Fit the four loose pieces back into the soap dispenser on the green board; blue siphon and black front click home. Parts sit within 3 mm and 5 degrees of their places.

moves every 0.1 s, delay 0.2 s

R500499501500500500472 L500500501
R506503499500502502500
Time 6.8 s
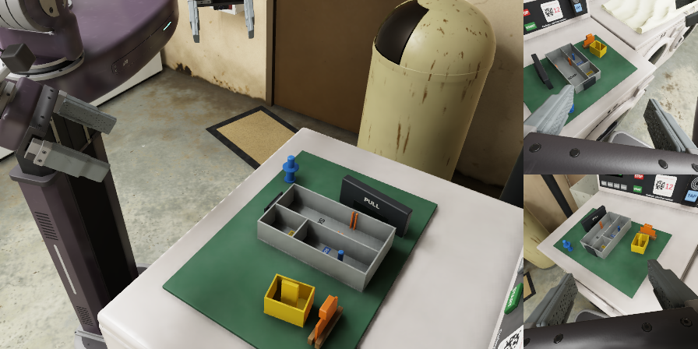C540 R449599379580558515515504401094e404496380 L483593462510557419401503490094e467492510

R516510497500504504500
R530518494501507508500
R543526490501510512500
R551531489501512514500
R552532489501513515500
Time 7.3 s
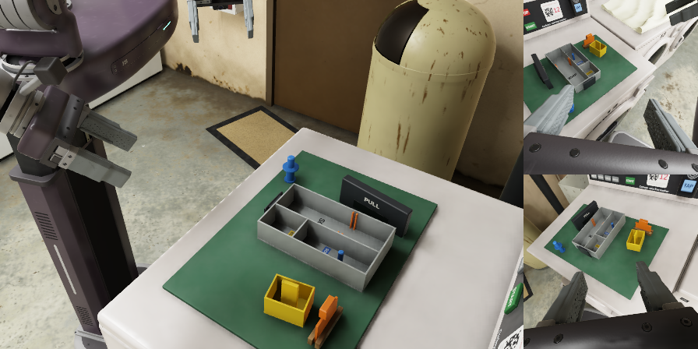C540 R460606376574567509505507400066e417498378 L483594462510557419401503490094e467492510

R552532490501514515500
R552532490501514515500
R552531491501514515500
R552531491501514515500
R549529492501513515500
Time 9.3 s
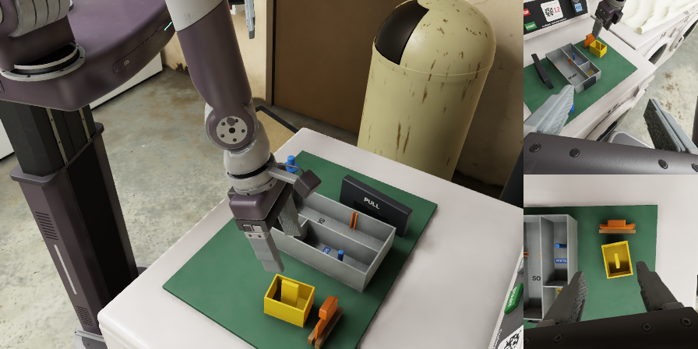C540 R509639367530595489460502408066e469518387 L483594462510557419401503490094e467492510

R505510496500500501460
R511521492499500502460
R512527492499500501460
R510526495
R507522497
R505515498500500499478
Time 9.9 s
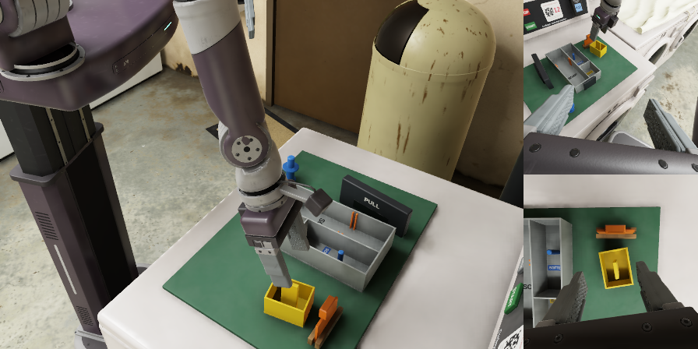C540 R513648364528595488460500408061e474529384 L483594462510557419401503490094e467492510

R502507499
R500502500
hold
R499499501500500500476
hold
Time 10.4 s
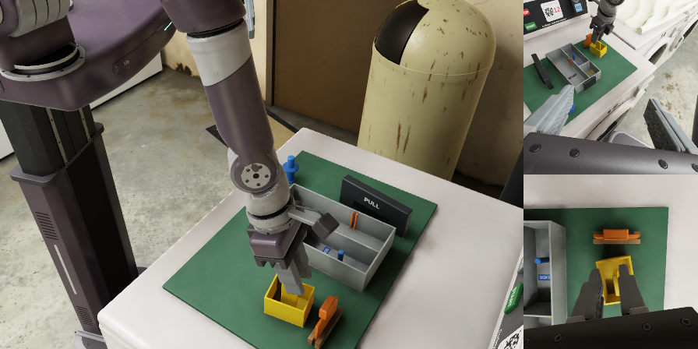C540 R515654363529595488460501408024e476533383 L483594462510557419401503490094e467492510

hold
hold
R499497500
R499489500
R499480501
R499471502
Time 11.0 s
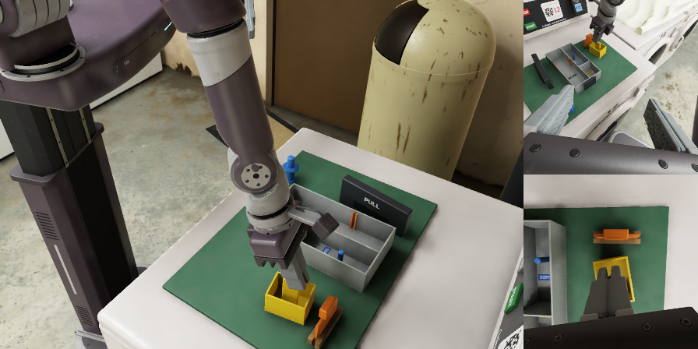C540 R515653363529595488460501408005e476532383 L483594462510557419401503490094e467492510

R499465502 L499499501
R498470502
R498480501
R498490501
hold
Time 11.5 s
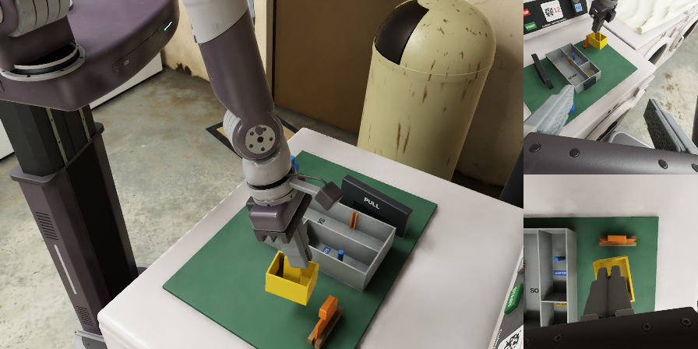C540 R515639363529595488460501408005e474518384 L483594462510557419401503490094e467492510

hold
hold
R500498511500502500500
R500498522500503500500
R498498534499504500500
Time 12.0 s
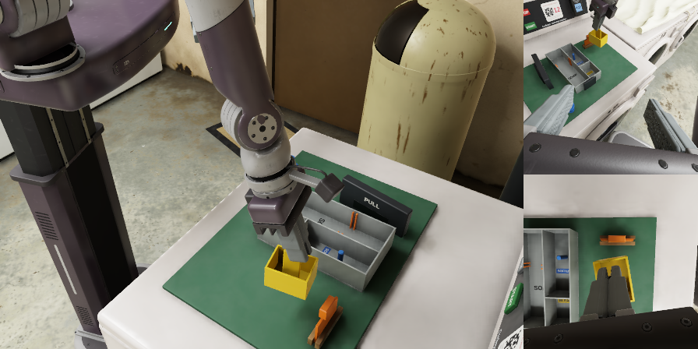C540 R515637363528595488459501409005e474517386 L483594462510557419401503490094e467492510

R496499543500505501500
R494501550500506501500
R495501553500507501500
R495502551501507501500e490505535
R496504542501505501500
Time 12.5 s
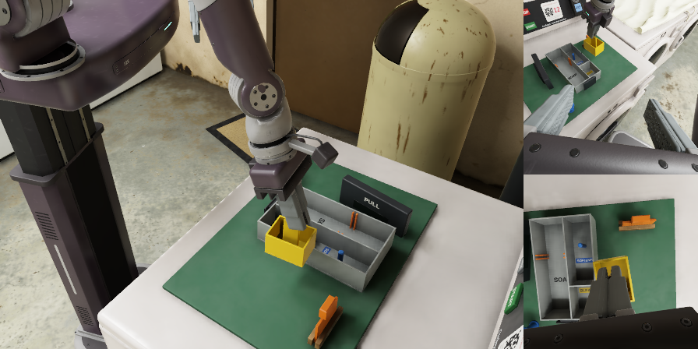C540 R515636384527595484451499413005e465521406 L483594462510557419401503490094e467492510

R497506531501504501500
R497506522501503501500
R498504513
R497502505
R498500501
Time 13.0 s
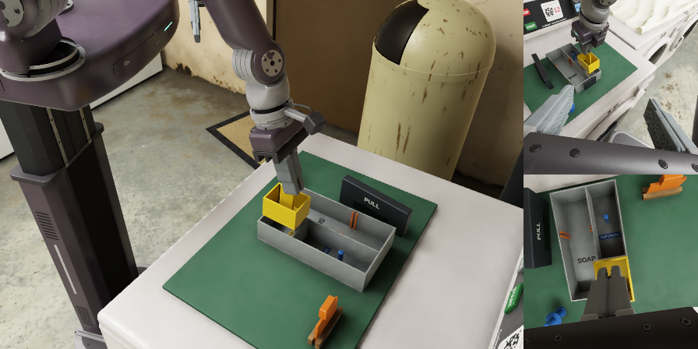C540 R514638401524595482444498417005e464523415 L483594462510557419401503490094e467492510

hold
R499499500
R498501499
R498503497
R498505497
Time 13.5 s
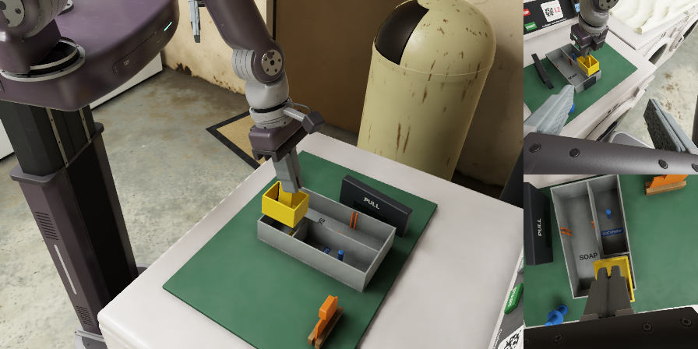C540 R514639402524595482444499417005e464524415 L483594462510557419401503490094e467492510

R498506499
R498506500499501499500
R499506500
R499505501
hold
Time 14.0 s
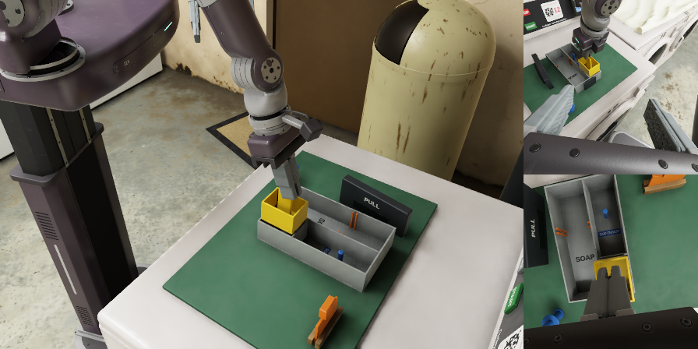C540 R513642401524595481443498418005e463527415 L483594462510557419401503490094e467492510

hold
hold
R499506500
R499514500
R499519500
R500518501
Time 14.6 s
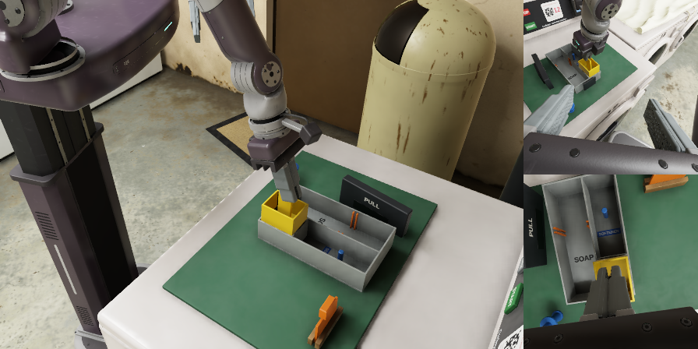C540 R513645401525595481443498418005e464531415 L483594462510557419401503490094e467492510

R499514501
R499509501
hold
hold
R499500500501499500500
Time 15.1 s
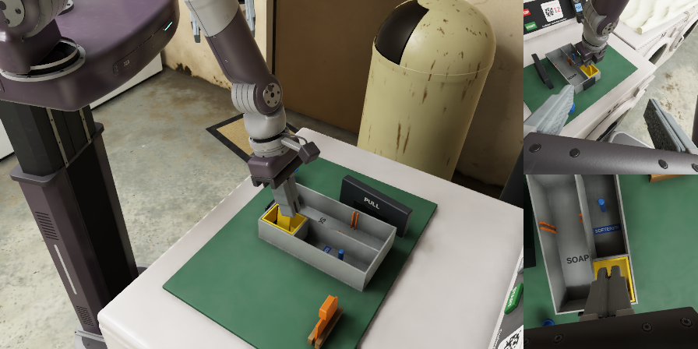C540 R513653401525595481443498418005e465537415 L483594462510557419401503490094e467492510

hold
hold
R499500500500500501513
hold
hold
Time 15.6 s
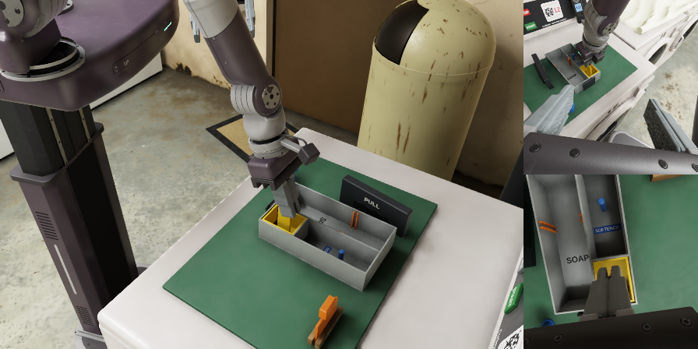C540 R513653401525595482444499417005e465537415 L483594462510557419401503490094e467492510

hold
R498497501
R496488503
R494477503500500499540
R495468496499500499540
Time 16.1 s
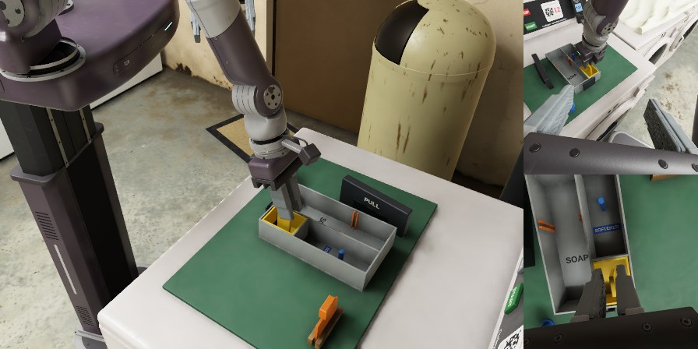C540 R513652401524595482444499417018e465535415 L483594462510557419401503490094e467492510

R497466485499500499528
R504480464498500498500
R511496444497500497500
R513505434497500496500
R514506435497501495500
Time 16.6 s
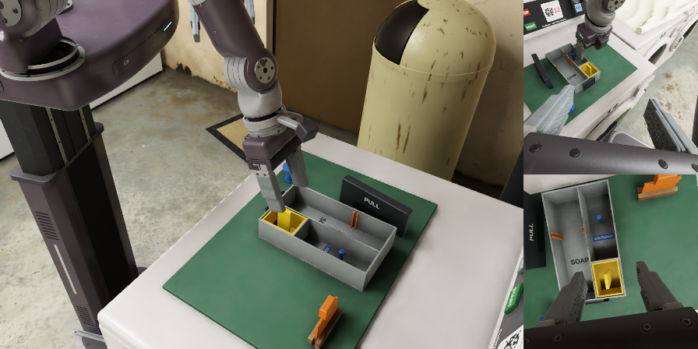C540 R513640392527594480444499417066e463526408 L483593463510557419401503490094e467492510

R512505439497501496500
R510503448496500496500
R507502462
R504500475498500498500
R502499487
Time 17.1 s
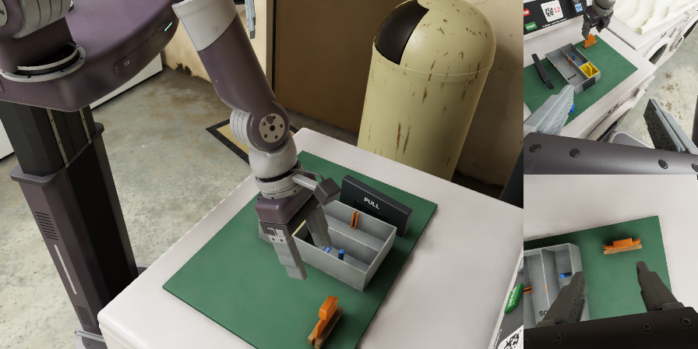C540 R520643361534591476444499417066e467532392 L483594462510557419401503490094e467492510

hold
hold
hold
hold
R503510498499500498484
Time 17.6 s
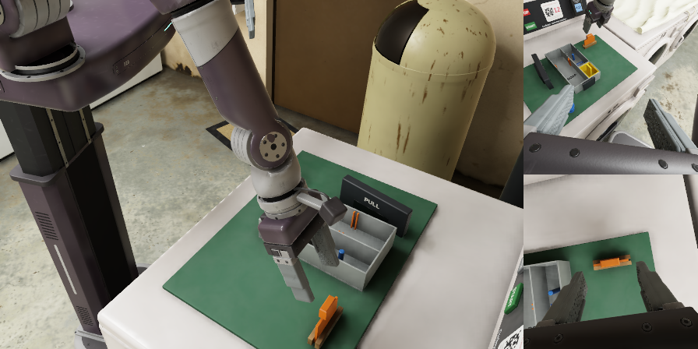C540 R521644356535591476444499417066e467532390 L483594462510557419401503490094e467492510

R507520496
R509525495499501498500
R509523494
R507519495499500499500
R505513496
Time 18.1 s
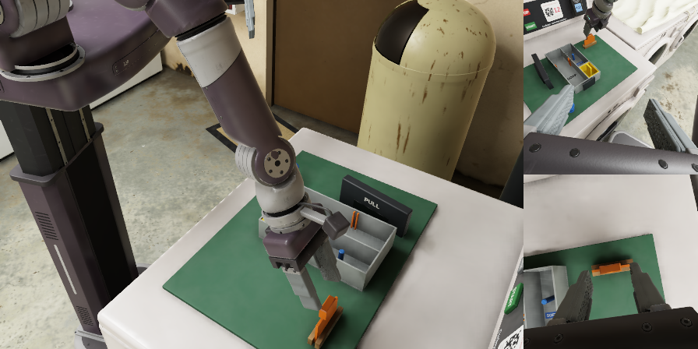C540 R524652355536589474443499418050e469544389 L483594462510557419401503490094e467492510

R502506499
R500501500
hold
R499499500500500499475
hold
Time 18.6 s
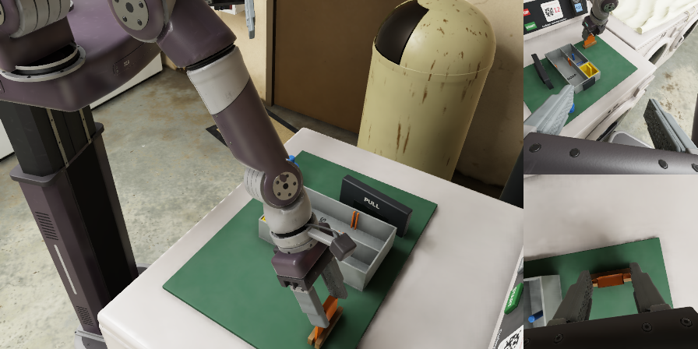C540 R526657353537589474443499418050e470548389 L483594462510557419401503490094e467492510

hold
hold
R499497501
R499488501500500500493
R499477501
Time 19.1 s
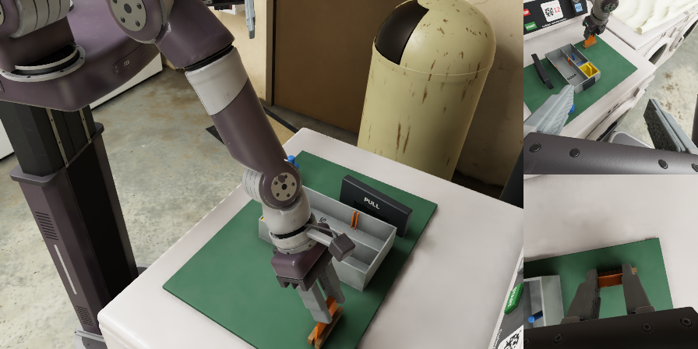C540 R526657353538589474443500418031e469548389 L483594462510557419401503490094e467492510

R499466501
R498460501
R498465502
R498476501
R499487501
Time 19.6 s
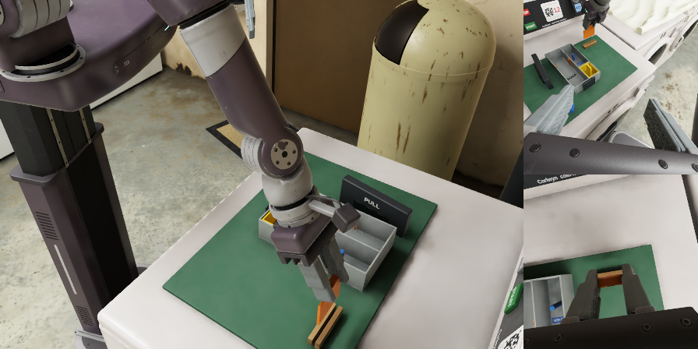C540 R526641353538589474443500418031e469532389 L483594462510557419401503490094e467492510

hold
hold
hold
hold
hold
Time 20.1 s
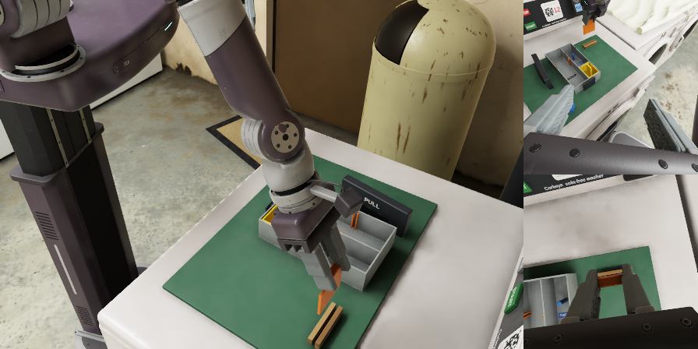C540 R526638353537589474443500418031e469529389 L483594462510557419401503490094e467492510

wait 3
R502499511
R506499523
R511498538500500501500
R515499550501500501500
R518499557e506504533 Le501500500
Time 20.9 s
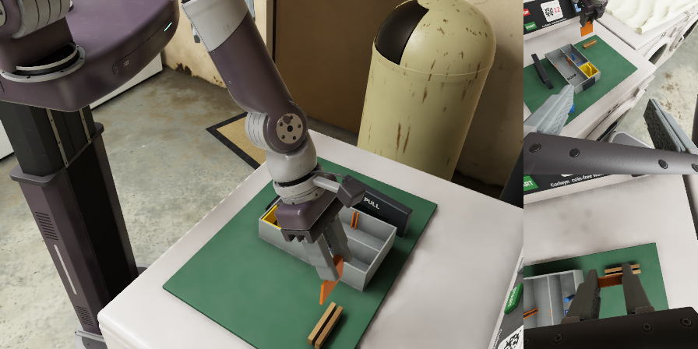C540 R529638362537589474443499418031e470530395 L483594462510557419401503490094e467492510

R518499558502500501500e507504533
R516500555
R514502550502500501500
R512505540
R509508529
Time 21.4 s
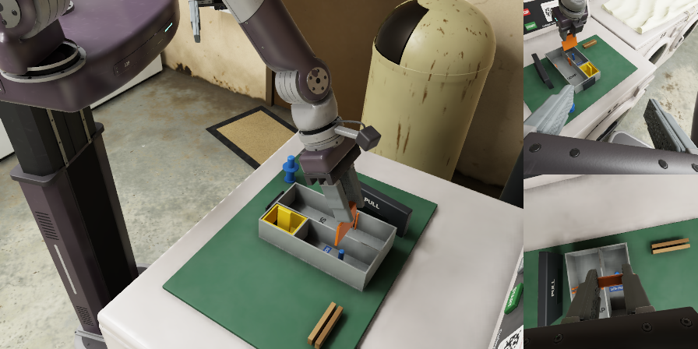C540 R538638388535590474443499418031e472531409 L483594462510557419401503490094e467492510

R506511520
R503510513
R501505507
R499501502
hold
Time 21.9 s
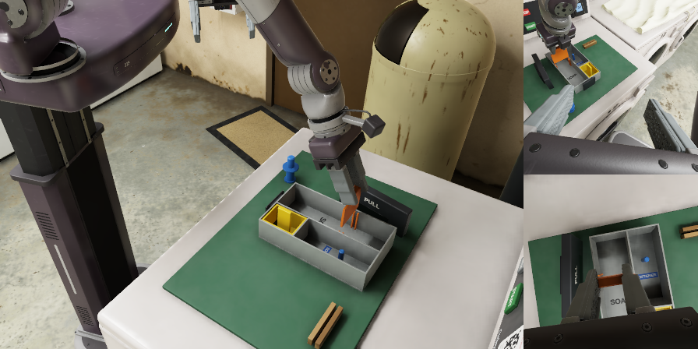C540 R542643401535590475443499418031e476537417 L483594462510557419401503490094e467492510

R499499499500501500500
hold
R499499500
hold
R499500499
R498502497499500500500
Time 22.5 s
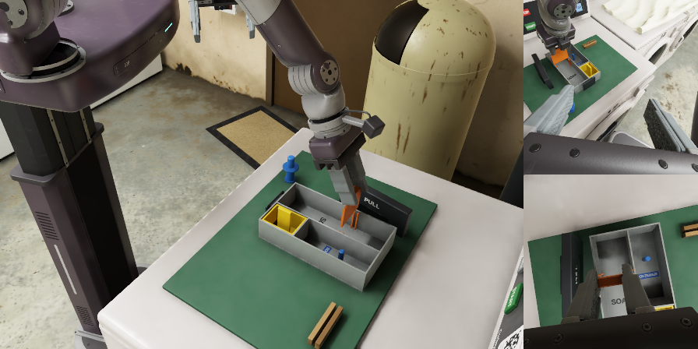C540 R542643401534590475442499419031e476537417 L483594462510557419401503490094e467492510

R498504498
R499506499
R499506500
R499505500
hold
